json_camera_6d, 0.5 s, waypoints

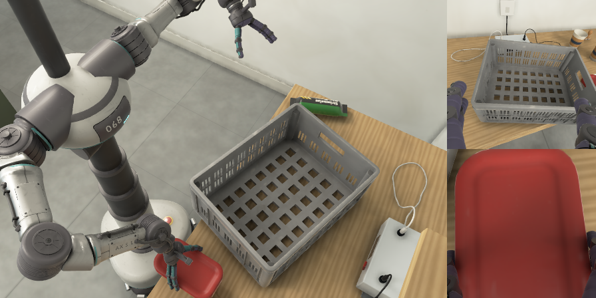R -89 296 944, 39 68 62, -53 72 -46, 83, tips 0 -56 92, 8 54 94, -8 57 92. L 79 -245 903, 49 87 7, -79 48 -38, 83, tips 0 50 96, 8 -49 97, -8 -49 97. Camera 1016, 1 -54 -84
{"right": {"position": [-0.089, 0.296, 0.944], "rotation": [0.756, 0.151, -0.638, -0.528, 0.717, -0.456], "gripper": 0.083, "thumb": [0.000, -0.056, 0.092], "index": [0.008, 0.054, 0.094], "middle": [-0.008, 0.057, 0.092]}, "left": {"position": [0.079, -0.245, 0.903], "rotation": [0.360, -0.134, -0.923, -0.791, 0.481, -0.378], "gripper": 0.083, "thumb": [0.000, 0.050, 0.096], "index": [0.008, -0.049, 0.097], "middle": [-0.008, -0.049, 0.097]}}

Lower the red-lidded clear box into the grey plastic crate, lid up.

{"right": {"position": [-0.089, 0.294, 0.940], "rotation": [0.756, 0.151, -0.637, -0.528, 0.716, -0.457], "gripper": 0.083, "thumb": [0.000, -0.049, 0.095], "index": [0.008, 0.048, 0.096], "middle": [-0.008, 0.050, 0.096]}, "left": {"position": [0.079, -0.245, 0.903], "rotation": [0.360, -0.134, -0.923, -0.791, 0.481, -0.378], "gripper": 0.083, "thumb": [0.000, 0.050, 0.096], "index": [0.008, -0.049, 0.097], "middle": [-0.008, -0.049, 0.097]}}
